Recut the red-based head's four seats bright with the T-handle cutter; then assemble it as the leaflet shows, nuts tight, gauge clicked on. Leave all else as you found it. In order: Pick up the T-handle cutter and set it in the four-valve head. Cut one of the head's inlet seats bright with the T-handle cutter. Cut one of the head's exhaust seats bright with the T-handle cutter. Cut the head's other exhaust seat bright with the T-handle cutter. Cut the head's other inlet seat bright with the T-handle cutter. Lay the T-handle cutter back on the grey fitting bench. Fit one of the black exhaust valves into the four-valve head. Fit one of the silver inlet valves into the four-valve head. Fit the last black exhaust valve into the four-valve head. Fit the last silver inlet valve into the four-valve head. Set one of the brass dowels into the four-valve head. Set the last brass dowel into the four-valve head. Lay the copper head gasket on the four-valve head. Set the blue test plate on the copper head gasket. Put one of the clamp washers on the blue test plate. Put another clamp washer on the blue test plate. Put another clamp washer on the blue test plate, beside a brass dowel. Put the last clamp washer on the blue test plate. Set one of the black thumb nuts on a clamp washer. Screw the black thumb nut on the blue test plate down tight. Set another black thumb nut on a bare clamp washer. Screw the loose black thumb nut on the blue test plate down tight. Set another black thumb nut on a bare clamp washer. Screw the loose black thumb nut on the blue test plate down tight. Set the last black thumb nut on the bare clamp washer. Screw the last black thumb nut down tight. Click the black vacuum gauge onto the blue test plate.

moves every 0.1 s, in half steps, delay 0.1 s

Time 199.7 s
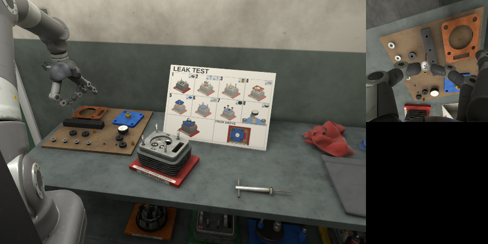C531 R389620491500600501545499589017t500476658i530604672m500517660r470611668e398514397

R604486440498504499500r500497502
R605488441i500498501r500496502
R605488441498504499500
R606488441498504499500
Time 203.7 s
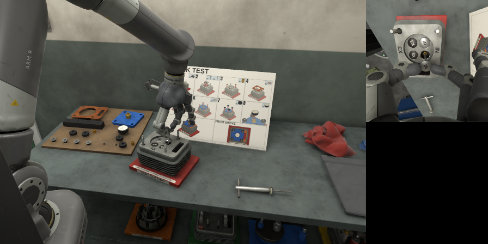C531 R487620435492600504554501584017t500477658i530600674m500517660r470599674e433499374

R484502509492500482500
R491504507
R500504500497500497500
R503502499
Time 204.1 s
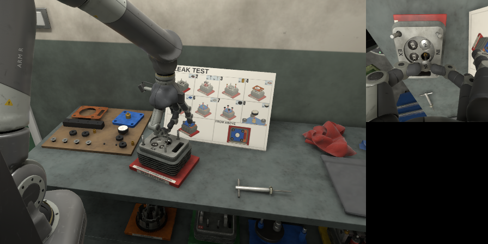C531 R486621436500600500554500584017t500477658i530600674m500517660r470599674e429499374

hold
hold
hold
R500508500
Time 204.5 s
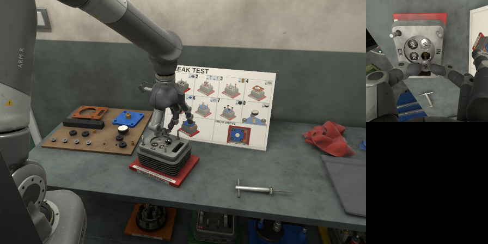C531 R486621436500600500554500584017t500477658i530600674m500517660r470599674e429499375

R500518500
R500530500
R500536500
R498532499
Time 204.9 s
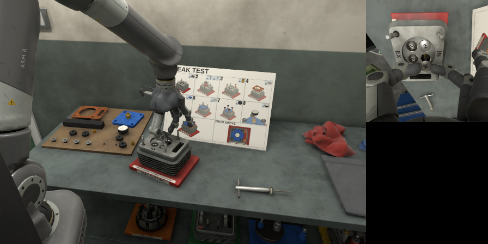C531 R486626436500600500554500584017t500476657i530600674m500517660r470599674e430500377

R500524500
hold
R501502498
hold
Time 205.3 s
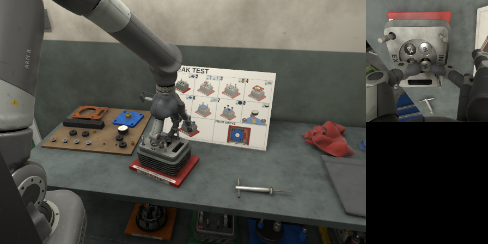C531 R485630436500600500554500584017t500476658i530600674m500517660r470599674e431501379

R500500500
Rt500502499
Rt500501500m500499500
Rt500499500m500501500
Rt500498500m500502500
Rt500496500m500504500
Rt500495500m500505500
Rt500492500i500512493m500511500r500512493
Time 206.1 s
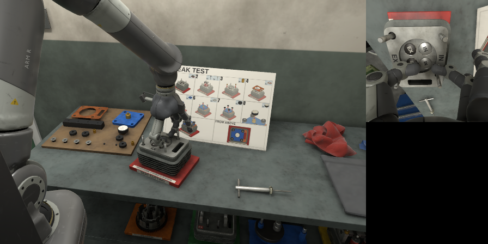C531 R486630436500600500554500584024t500473658i530600674m500520660r470599674e431501379

Rt500495500i500516490m500509500r500518489
Ri500516489r500519488
Ri500514490r500514490
Ri500510492r500508494
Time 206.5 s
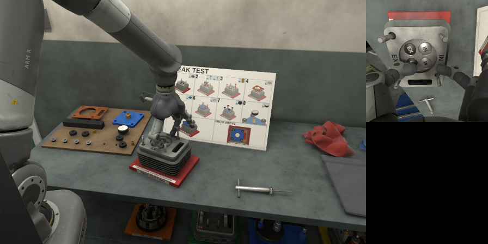C531 R486630436500600500554500584037t500468658i530618663m500529660r470619661e431501379

Rr500505496
R500498500i500502498
R500488500i500505496r500501499
R497476501i500505496
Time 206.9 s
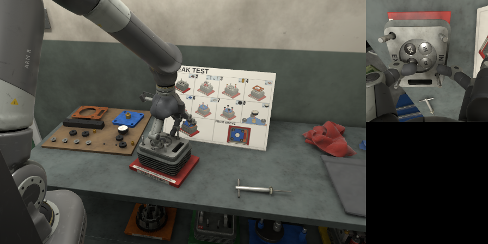C531 R486629436500600500554500584038t500468658i530622660m500529660r470624657e431501378

R489456506502496501500
R474442517503492499500
R447446535503488497500
R423460551503484497500
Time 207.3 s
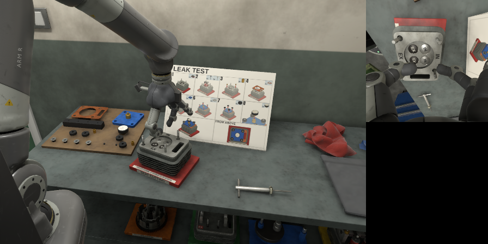C531 R479618440501600502549498587038t500468658i530623658m500529660r470624657e427497372

R411480561505480498500
R408500562505480498500
R412524558505480498500
R423546553507478499500
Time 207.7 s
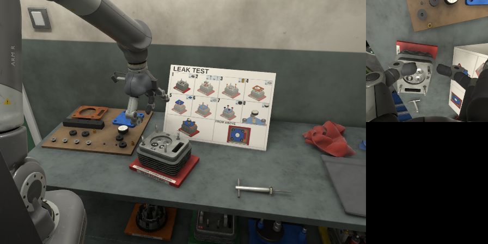C531 R460617453503600506535494593038t500468658i530623658m500529660r470625657e421497373

R441570541507480499500
R457586528507482499500
R475588514506486500500
R491576505504492500500
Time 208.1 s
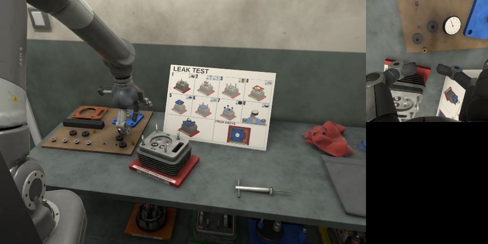C531 R449634460503599510522489597038t500468658i530623658m500529660r470625657e420502382

R500554500504496500500
R500534500
R501514498
R501504498
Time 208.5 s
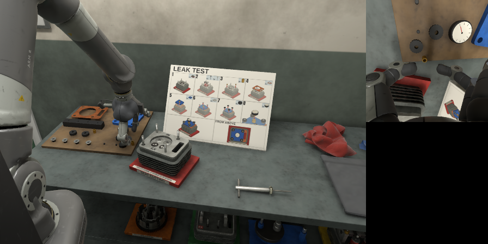C531 R449642460503599512520488597038t500468658i530623658m500529660r470625657e421504387

hold
hold
R502508501t500505500m500496500
R502518501m500495500
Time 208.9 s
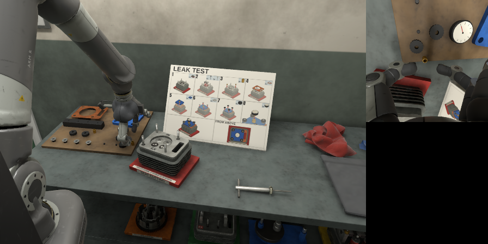C531 R449643460503599512520487597037t500469658i530623658m500529660r470625657e421505387

R501530503t500505500m500495500
R499538502t500503500m500495500
R500532500t500503500m500495500
R501522498
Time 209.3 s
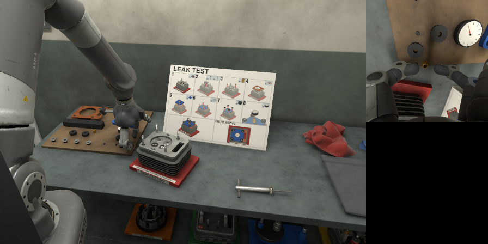C531 R449650461503599512520488597025t500474658i530623658m500522660r470625657e423508392

Rt500503500
R500502500t500499500i500501499
Rt500501499i500499501m500496498r500496504
Rt500502499i500495505m500495498r500493506
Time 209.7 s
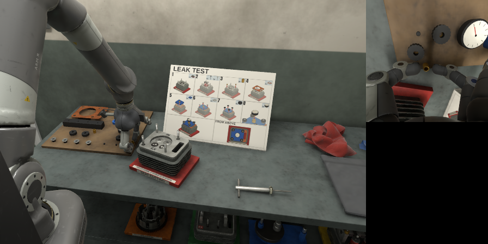C531 R449652461503599512520487597021t500475658i530623659m500520660r470624658e423508392

Rt500502499i500493506m500496499r500493506
Rt500503500i500503497m500499501r500503497
Rt500505501m500497502
hold
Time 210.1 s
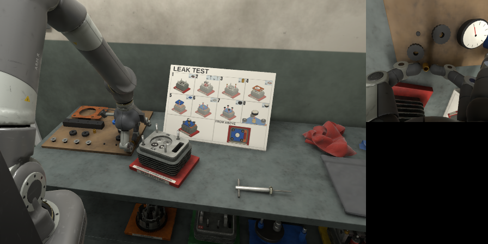C531 R449652461503599512520487597015t500478658i530620661m500516659r470622659e423508392

Rt500505500m500496500
Rt500505500m500495500
Rt500500499m500499499
Rt500501499i500502498m500496498r500497503
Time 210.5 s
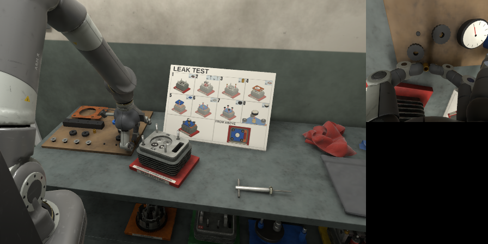C531 R449651461503599512520487597009t500482658i530620661m500514661r470624657e423508392

Rt500501498i500498502m500495497r500493506
R500488500t500503498i500495504m500494497r500493506
R500472500i500494504m500495498r500492506
R505446498500498500500i500495504r500492506
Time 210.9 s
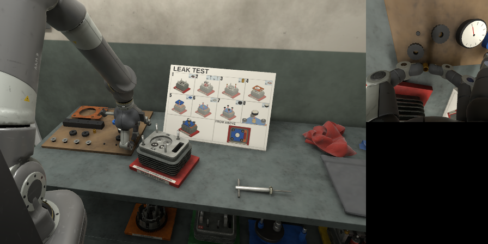C531 R449649461503599512520487597008t500481657i530615665m500512660r470617663e422507391

R510424496i500494504r500492506
R524406488499496502500i500493504r500492505
R540400480497494501500i500497502r500493505
R564408470498494499500t500503499i500496503r500494503
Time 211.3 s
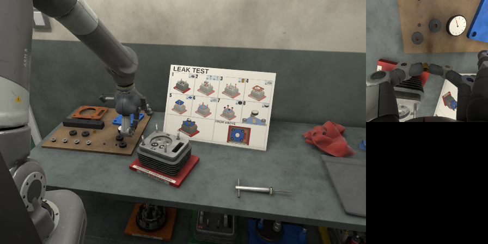C531 R454630458502599512517488598008t500481657i530608670m500512660r470608670e423500378

R583424460500494500500i500495503r500495503
R596446454500494500500i500497502r500497501
R602462450498494499500r500496502
R602470450498496499500i500499500
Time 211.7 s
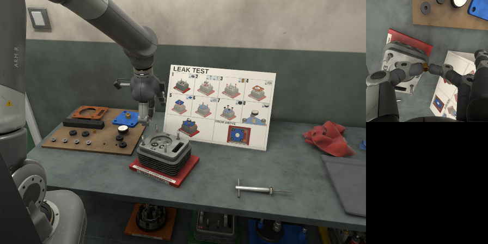C531 R474616448502599513512487598008t500481658i530606672m500512660r470602673e427496369

R599476451498496499500i500499500
R586492457
R566508468500498500500i500497501
R537520483
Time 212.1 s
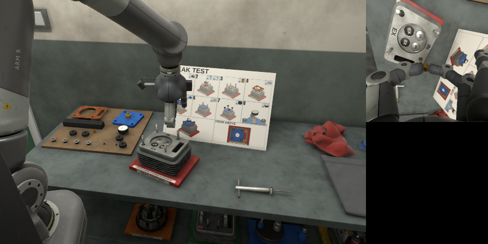C531 R492614440501599512510488599008t500481658i530604672m500512660r470600674e431497368

R513522494
R500516500
hold
hold
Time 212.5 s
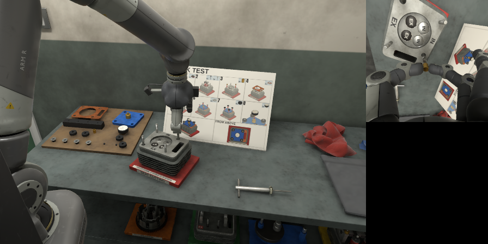C531 R495618439501599512510488599008t500481658i530601673m500512660r470600674e434498370

hold
R498506499
R498514499
R500520500
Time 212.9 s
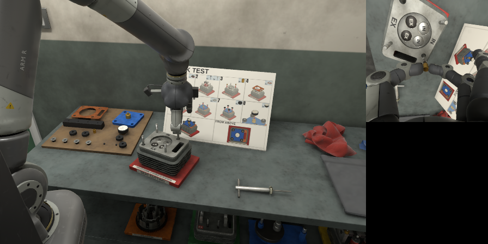C531 R495619438501599512510488599008t500481658i530601673m500512660r470600674e434498371

R500520500
R500522500
R500524500
R500524500
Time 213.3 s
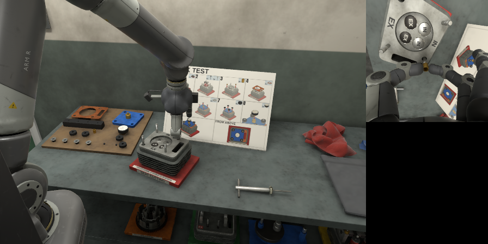C531 R495623439501599512510488599008t500481658i530601673m500512660r470600674e435499372

R500524500496500500500
R500522500480500503500e501522546
R500518500466500504500e500534569
R501514503471500501500
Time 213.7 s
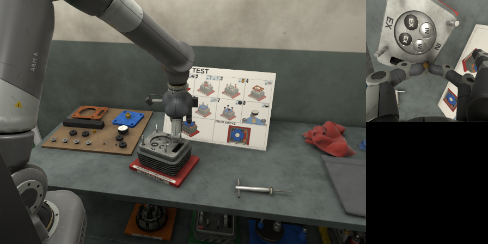C531 R494628438500600502510498600008t500482658i530601673m500513660r470600674e436502378

R500508500487500501500
R501502498504500500500
R501502498520500497500
R501500498529500497500
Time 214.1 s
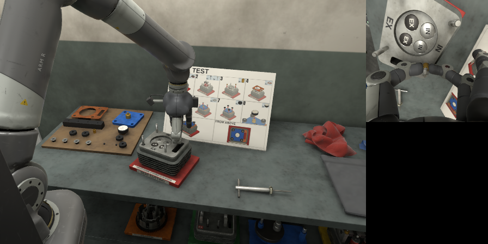C531 R495630438500600500510500600007t500481658i530601673m500512660r470600674e437504382

R500500500529500499500
R500502500513500499500
R500502500496500500500
R499502502491500501500
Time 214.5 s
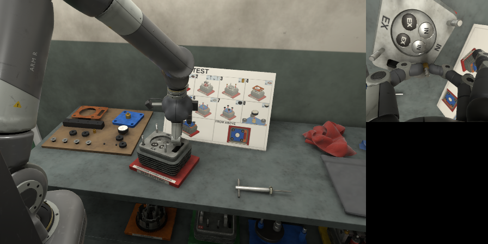C531 R495630438501599511510489599007t500482657i530601673m500512660r470600674e437501377

hold
hold
Rt500502499i500499500m500496498
Rt500501500i500499500m500499500
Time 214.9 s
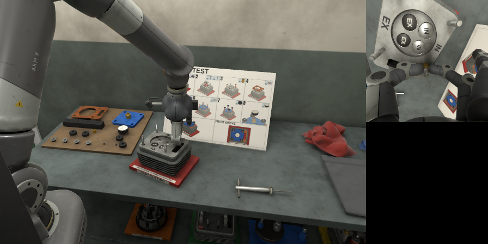C531 R495630439501600508510492599007t500482657i530600673m500512660r470600674e437502378

Rt500499500i500501500m500501500
Rt500498500i500501500m500502500
Rt500496500m500503500
Rt500495500m500504500
